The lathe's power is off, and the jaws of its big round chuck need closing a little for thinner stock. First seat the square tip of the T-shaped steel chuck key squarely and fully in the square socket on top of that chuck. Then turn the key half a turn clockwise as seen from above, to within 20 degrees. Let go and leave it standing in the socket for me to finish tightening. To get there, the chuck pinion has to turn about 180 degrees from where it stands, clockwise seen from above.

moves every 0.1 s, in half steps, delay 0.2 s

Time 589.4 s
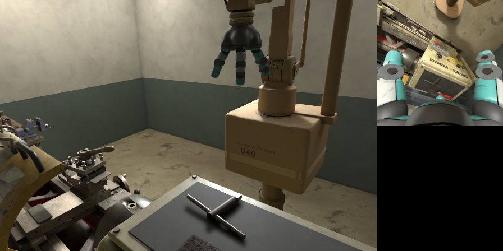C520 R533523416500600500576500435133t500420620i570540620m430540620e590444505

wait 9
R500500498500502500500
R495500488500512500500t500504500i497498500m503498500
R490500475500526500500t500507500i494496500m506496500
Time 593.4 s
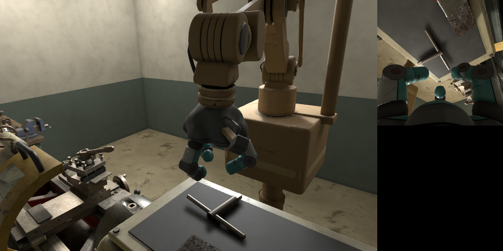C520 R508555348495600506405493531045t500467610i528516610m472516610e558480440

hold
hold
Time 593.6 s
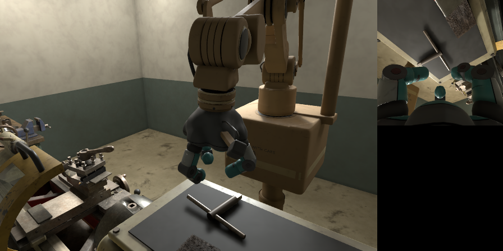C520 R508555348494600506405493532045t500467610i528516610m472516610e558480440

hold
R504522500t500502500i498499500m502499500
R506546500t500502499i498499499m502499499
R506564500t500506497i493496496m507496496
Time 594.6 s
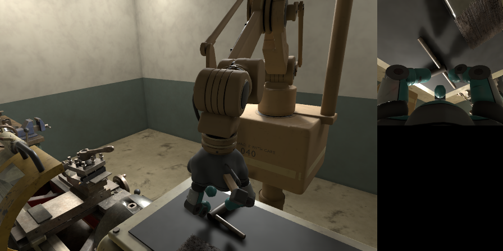C520 R509575348494600506405493532035t500472608i524514607m476514607e557486436

R500510502t500499500
hold
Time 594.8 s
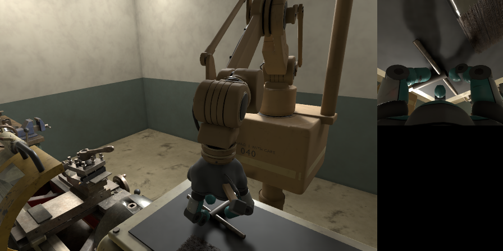C520 R509580348494600506405493532039t500470610i526515609m474515609e556488435

hold
R500502500
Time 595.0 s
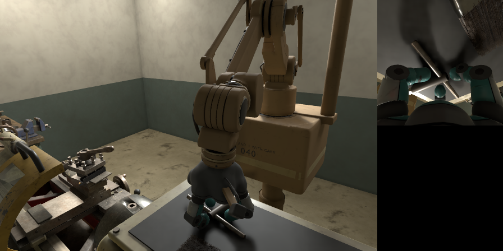C520 R509580348495600506405493532039t500471609i526515610m474515610e556488435

hold
Rt500500501i499499500m501499500
Rt500504501i496498500m504498500
hold
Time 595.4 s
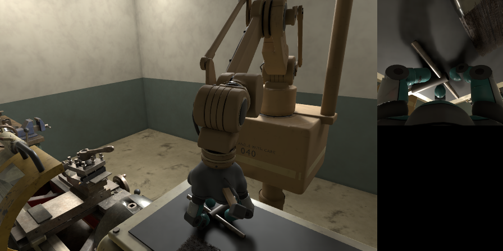C520 R509581348495600506405493532039t500471608i526515610m474515610e556489435

R498500500500500500500t500504501i496497500m504497500
Rt500504501i495497500m505497500
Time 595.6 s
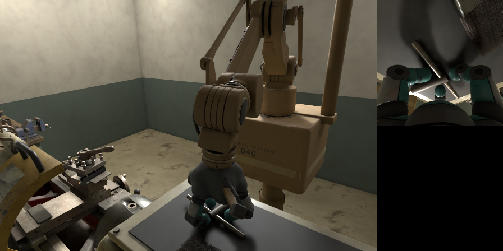C520 R509581348495600506405493532034t500474609i524514610m476514610e556489435

Rt500504501
Rt500504501i495497500m505497500
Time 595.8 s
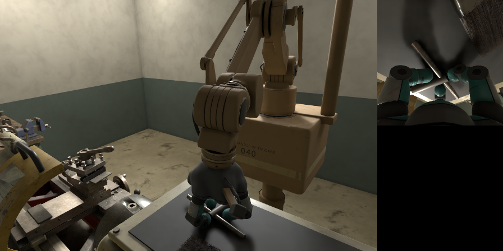C520 R509581348495600506405493532029t500476609i522513610m478513610e556489435

Rt500504501i494497503m506497503
Rt500505500i500500499m506497502
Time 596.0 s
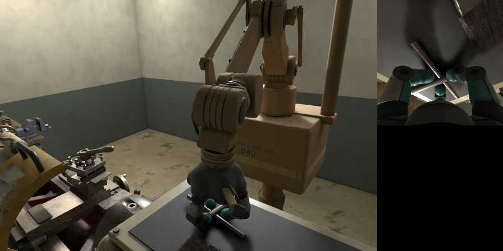C520 R509581348495600506405493532024t500478609i520512610m480511610e556489435

Rt500505500m506496501
Rt500502498i495497496m504498496
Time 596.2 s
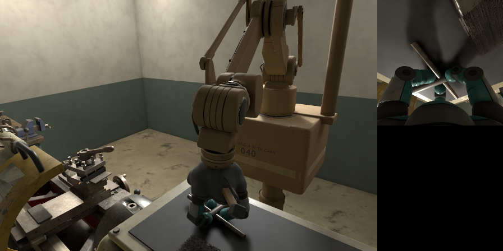C520 R509580348495600506405493532020t500480610i519511612m482510613e556489435

R500502500t500504495i488493492m509495490
Rt500508491i484491488m513493484
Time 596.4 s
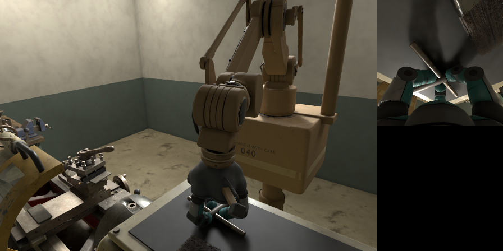C520 R509580349495600506405493532020t500482610i520511610m483510613e556489435

Rt500509491i484491487m514492484
hold
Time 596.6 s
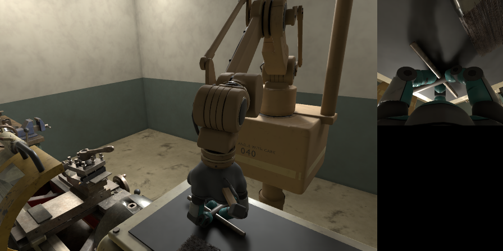C520 R509581348495600506405493532018t500482609i518510611m484509611e556489435

Rt500508493
Rt500508494
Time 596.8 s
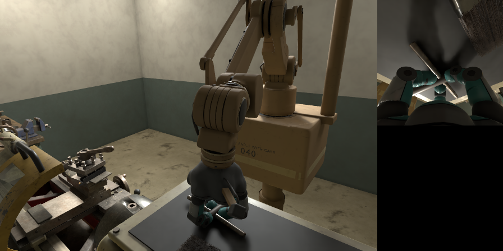C520 R509581348495600506405493532017t500482608i518510611m484509611e556489435

hold
hold
R502494500
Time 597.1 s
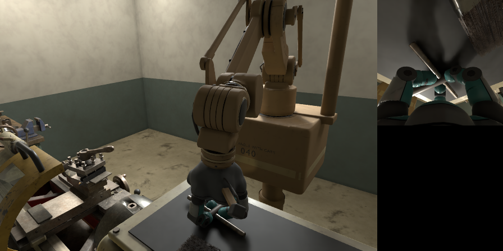C520 R509581348494600506405493532017t500482608i518510611m484509611e556489435

R502488500
R500476500
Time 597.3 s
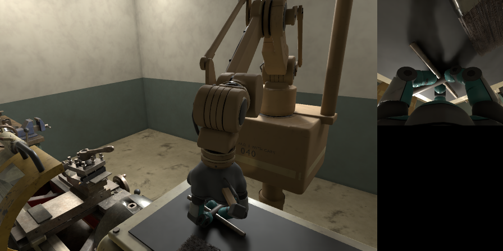C520 R509581348494600506405493532017t500482608i518510611m484509611e556488435

R498464502500498498500
R490442505496494492500
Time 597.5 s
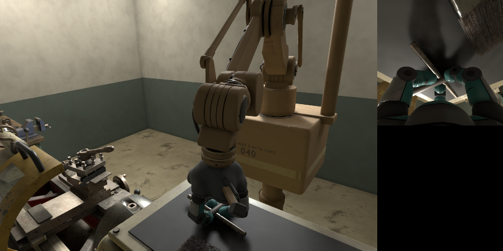C520 R509579348495600506405493532017t500482608i518510611m484509611e556488435

R480424507493488482500
R471420514488482473500
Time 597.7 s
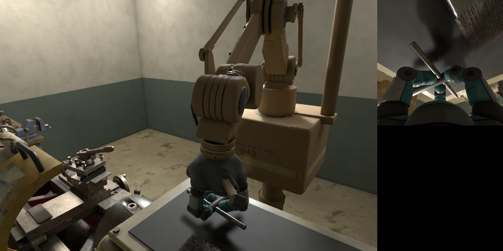C520 R508573348497600505405496530017t500482608i518510611m484509611e556485437

R461430518482476467500
R457442519476474467500
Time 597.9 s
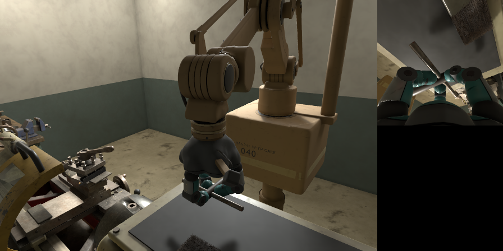C520 R505564349506600501403506523017t500482608i517510611m484509611e553483440

R459452517472474470500
R461458516468474472500
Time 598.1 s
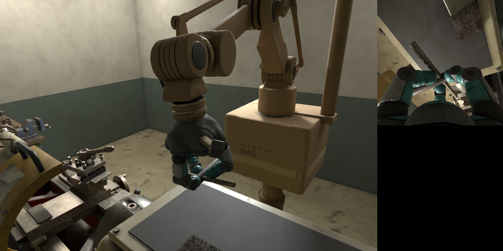C520 R501558351519598494403519513017t500482608i517510611m484509611e549482443

R461464518466476474500
R461470518464476476500
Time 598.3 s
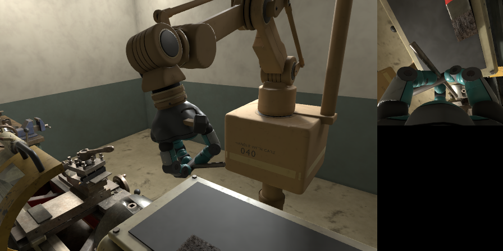C520 R497554352527595487404528503017t500482608i517510611m484509611e547483445

R461472518461476478500
R463474518459478482500
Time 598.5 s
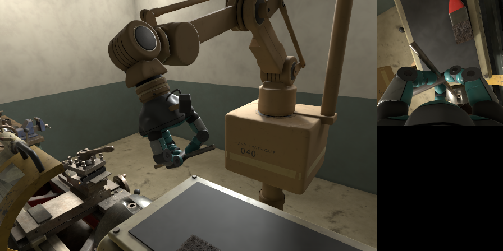C520 R493551354537590478407536491017t500482608i517510611m484509611e543483447

R463476518457480487500
R465478518455482489500
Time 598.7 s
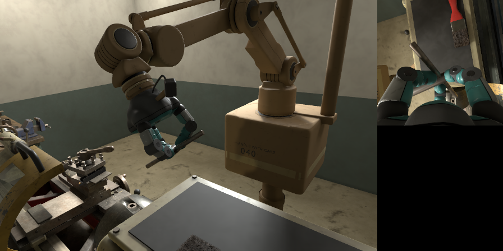C520 R488547356548581466413541473017t500482608i517510611m484509611e537485451

R465480518455484491500
R465482516456484495500
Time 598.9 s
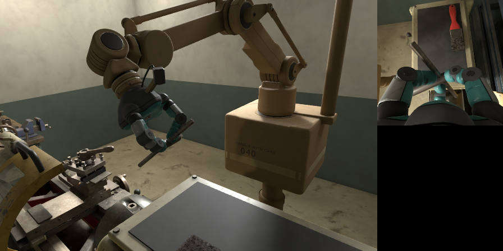C520 R484545358554572457417539460017t500482608i517510611m484509611e534486454

R465484516454486497500
R467486516452486499500
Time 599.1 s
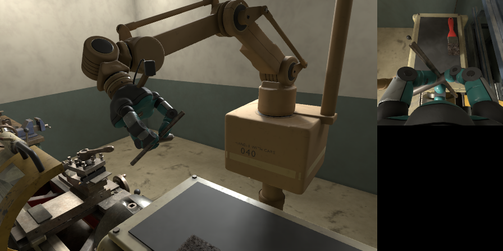C520 R480543360558563449420533450017t500482608i517510611m484509611e531487456

R467486516452488501500t500507494i485491485m514493485
R467486516452490503500
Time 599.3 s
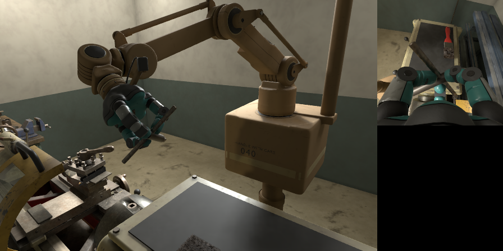C520 R477542361561553441423523440017t500482608i517510611m484509611e528489457

R467488516452492503500
R467490516452492505500
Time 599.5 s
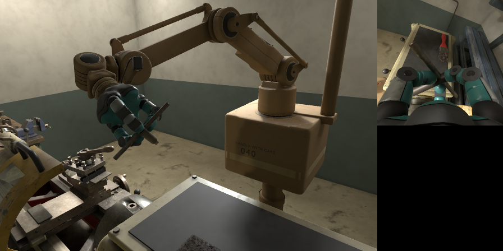C520 R473540363563542435425510434017t500482608i517510611m484509611e525492459

R467492516452494507500
R465492516452496507500
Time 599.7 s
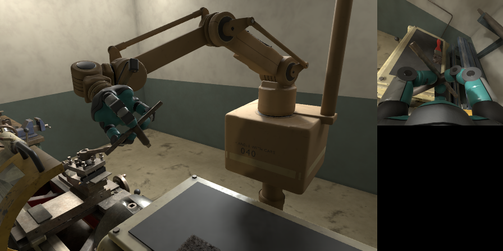C520 R469539364564531430427497431017t500482608i517510611m484509611e522495460

R465492518452496507500
R463494518452498509500
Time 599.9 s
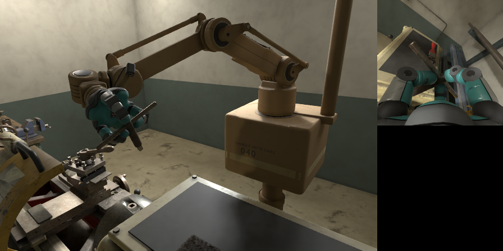C520 R465538366565520427429482432017t500482608i517510611m484509611e519500461

R461496518453500511500m514493486
R455498519458504509500m514493486
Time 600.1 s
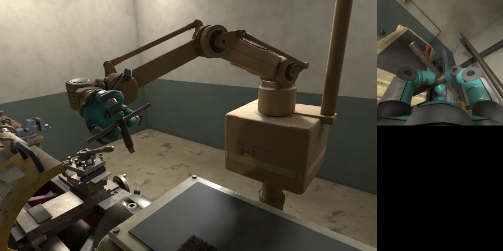C520 R461538368565509425430468436017t500482608i517510611m484509611e516505462

R453500519468504508500m514493486
R459502519482504505500t500507495m514493486
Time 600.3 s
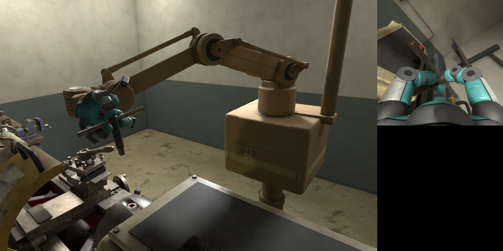C520 R458538369565501424431458441017t500482608i517510611m484509611e515508462

R467500516494504500500m514493486
R483498509m514493486
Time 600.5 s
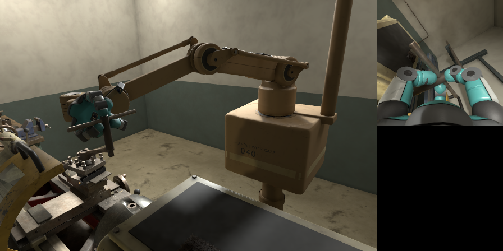C520 R452538372563495423432450447017t500482608i517510611m484509611e511518464

R496498504500502500500i485491484m514493485
Rm514493485
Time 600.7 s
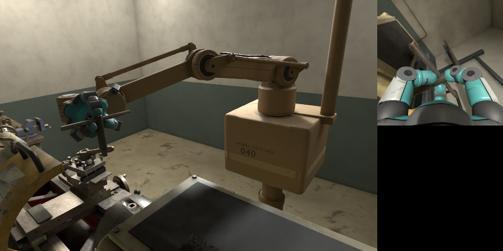C520 R449538373563494422431450448017t500482608i517510611m484509611e510522464

Rm514493485
Rm514494485
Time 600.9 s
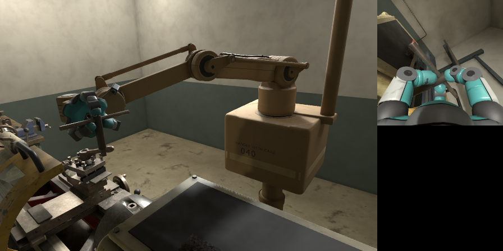C520 R449538373562494422431450449017t500482608i517510611m484509611e510521464

Rm514494485
Rm514494486
Rm514494486
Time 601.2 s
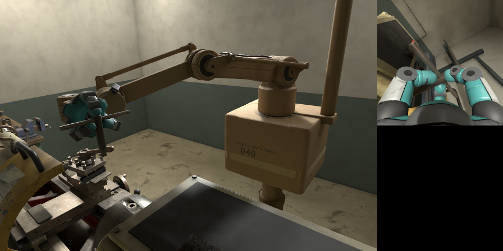C520 R449538373562494422431450449017t500482608i517510611m484509610e510521464

R500496502m514494486
Rm514494486
Rm514494486
Rm514494486
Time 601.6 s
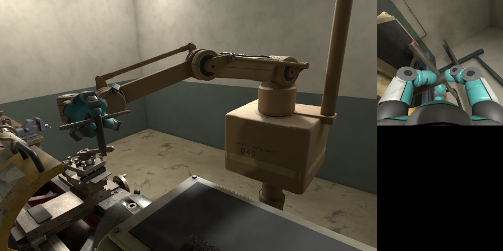C520 R449538373562494422431450449017t500482608i517510611m484509611e510521464

R502502500m514494486
R502512500m514494486e500512500
R502526502m514494486e500526500
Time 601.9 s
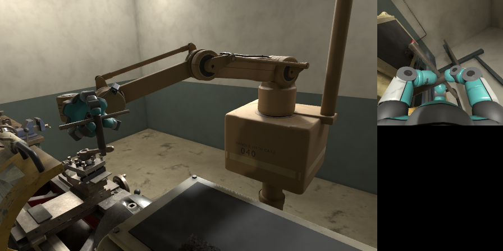C520 R449538373562494422431450449017t500482608i517510611m484509611e510521464

R500540502m514494486e500540500
R500546500m514494486e498546500
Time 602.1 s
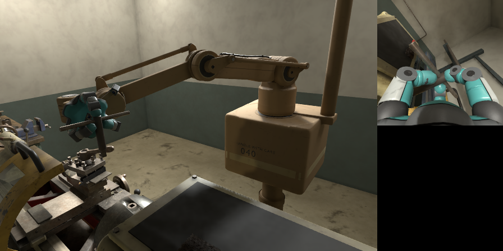C520 R449540373562494422431450449017t500482608i517510611m484509611e510524464

R502538500m514494486e500538500
R502538502m514494486e500538500
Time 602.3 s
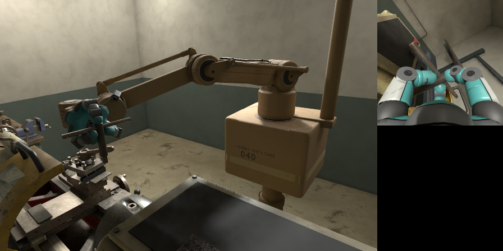C520 R449544373562494422431450449017t500482608i517510611m484509611e510526464

R502538502m514494486e500540500
R500540502m514494486e500542500
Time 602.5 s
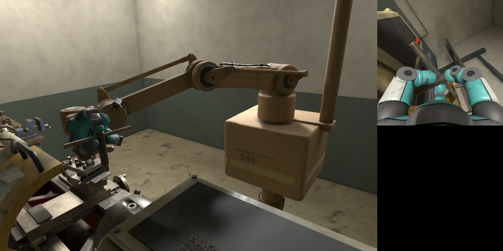C520 R449550373562494422431450449017t500482608i517510611m484509611e510533464

R500538500m514494486e500540500
R502530500m514494486e500532500
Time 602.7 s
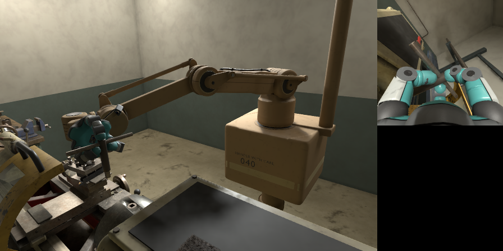C520 R449554373562494422431450449017t500482608i517510611m484509611e510538464

R502532502m514494486e500534500
R502540502m514494486e500540500
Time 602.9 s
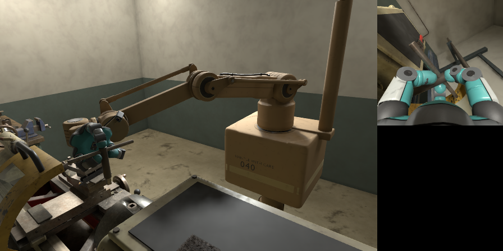C520 R449558373562494422431450449017t500482608i517510611m484509611e510540464

R500536500m514494486e500538502
R500528500m514494486e500532502
